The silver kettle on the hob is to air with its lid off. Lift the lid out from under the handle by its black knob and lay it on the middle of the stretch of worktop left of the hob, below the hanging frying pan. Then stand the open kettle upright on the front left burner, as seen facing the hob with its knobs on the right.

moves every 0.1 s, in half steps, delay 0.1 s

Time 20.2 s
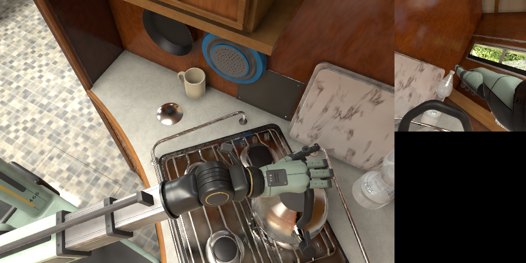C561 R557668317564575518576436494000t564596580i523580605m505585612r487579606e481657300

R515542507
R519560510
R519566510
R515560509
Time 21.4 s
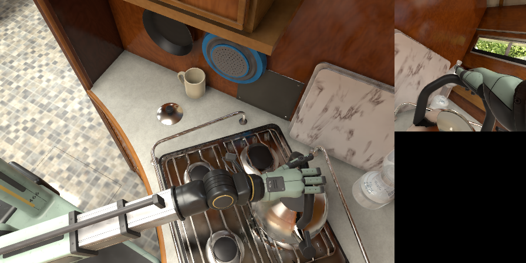C561 R560689321564575518576436494000t564595580i523580605m505585611r487579606e483675303

Ri500491495m500489495r501490495
Ri500487493m500485492r501486493
Ri500495498m500486492r501487492
Ri500504502m500488490r500489491
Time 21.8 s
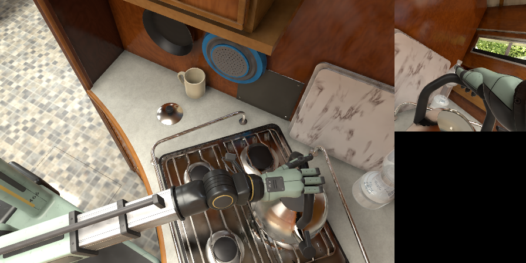C561 R560689321564575518577436494000t564595580i523573601m505575606r487570601e483675304

Rm500490490r500496496
Ri500504502m500491489r500502502
Rm500493489
Ri500495497m500499499r500498498
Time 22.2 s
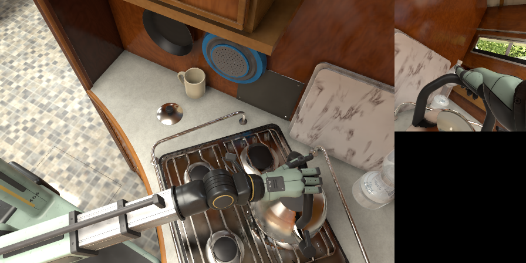C561 R560689321564575518577436494000t564595580i523577603m505559592r487563597e483675303

Rt499501500i500494496m500498498r500497497
Rt497502499i500494496m500498497r500496497
Rt495502499i499494496r500496496
Rt495502499i499493495m500497495r500495495
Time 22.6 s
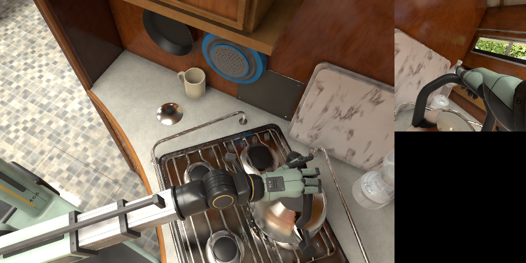C561 R560689321564575518577436494000t562597579i523571600m505557589r487561594e484675304

R500498496t495502499i500493495m500497495r501496495
R504496496t496502499i500495496r501497496
R508496497i500496497m500498496r500497497
R510494497t498501500i500496496m500498496r500497497
